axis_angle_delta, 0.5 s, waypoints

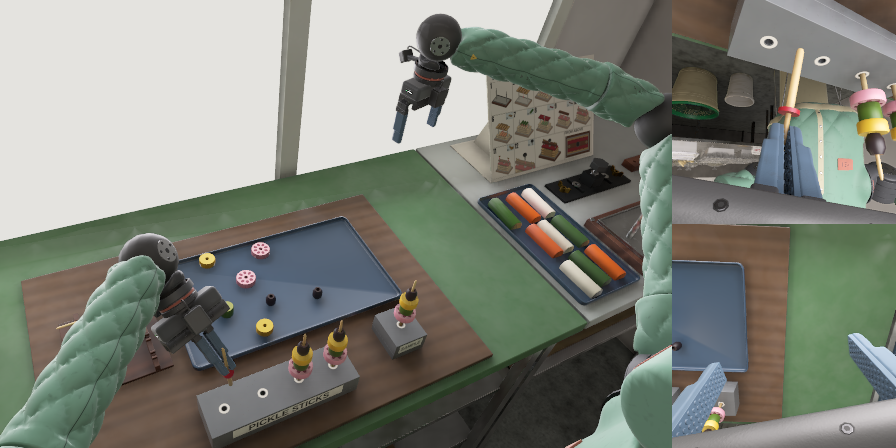R 762 -336 1198, 0 0 -100, 0 -100 0, 110. L 612 275 1041, -73 -16 -67, 5 -98 17, 3. Base. Camera 208 533 1809, 48 -56 -67, -68 -72 12

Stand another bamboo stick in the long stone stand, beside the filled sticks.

right position: 0.0 0.0 0.0
left position: -3.8 -1.4 0.2; rotation: 0.52 0.54 0.66 16.0; gripper: 0.4
base: 0.0 0.0 0.0
